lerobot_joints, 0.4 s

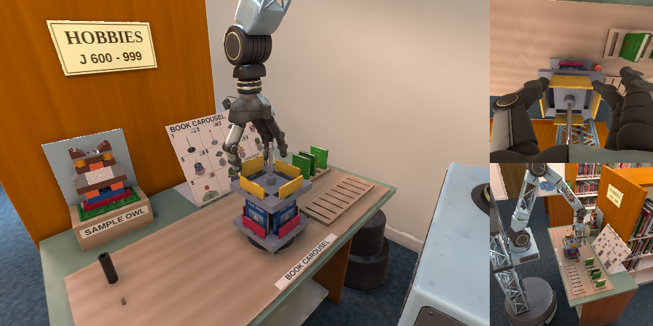R joints -16 20 -19 124 11 38 87, 575 0 224, -1 0 -100, -12 -99 0, 78, tips 0 -53 176, 30 95 176, 0 48 178, -30 94 176. Torso joints 550. Camera 182 450 499, 62 -66 -43, -74 -67 -5
{"j1.pos": -16.5, "j2.pos": 20.5, "j3.pos": -19.1, "j4.pos": 123.9, "j5.pos": 10.9, "j6.pos": 37.6, "j7.pos": 86.7, "grip.pos": 51, "thumb_x.pos": 0.0, "thumb_y.pos": -52.9, "thumb_z.pos": 175.8, "index_x.pos": 30.3, "index_y.pos": 94.8, "index_z.pos": 176.5, "middle_x.pos": 0.0, "middle_y.pos": 48.4, "middle_z.pos": 177.8, "ring_x.pos": -30.3, "ring_y.pos": 94.1, "ring_z.pos": 176.3, "t1.pos": 549.5}

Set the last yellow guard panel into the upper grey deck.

{"j1.pos": -16.1, "j2.pos": 21.5, "j3.pos": -18.7, "j4.pos": 124.2, "j5.pos": 11.5, "j6.pos": 36.4, "j7.pos": 86.1, "grip.pos": 42, "thumb_x.pos": 0.0, "thumb_y.pos": -36.7, "thumb_z.pos": 174.0, "index_x.pos": 30.3, "index_y.pos": 94.8, "index_z.pos": 176.5, "middle_x.pos": 0.0, "middle_y.pos": 24.3, "middle_z.pos": 173.8, "ring_x.pos": -30.3, "ring_y.pos": 94.1, "ring_z.pos": 176.4, "t1.pos": 549.5}
